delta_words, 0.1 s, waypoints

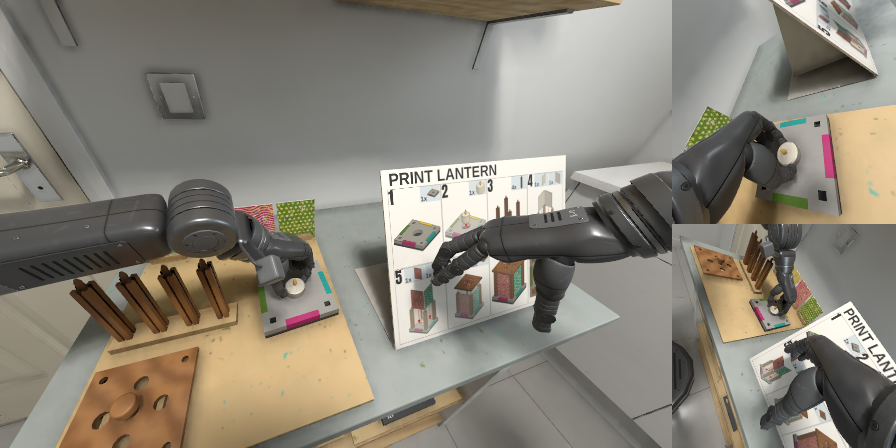R 202 234 178, 0 100 0, -82 0 57, 96, tips 15 -12 123, 21 106 124, 4 106 125, -13 107 122, -28 104 102. L -65 349 283, 1 100 -1, -67 0 -74, 19, tips 14 -24 124, 15 -71 126, 6 -45 63, -10 -43 56, -22 -41 51. Base. Head -10 21. Camera 396, 3 58 81, 100 -4 0

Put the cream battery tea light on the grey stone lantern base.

R left 1 near 1 tipaway 1t500500500 L right 9 down 1 near 30 tipaway 0 close 15t505487497i502516497m500501501r500499500l500500500 B500500500
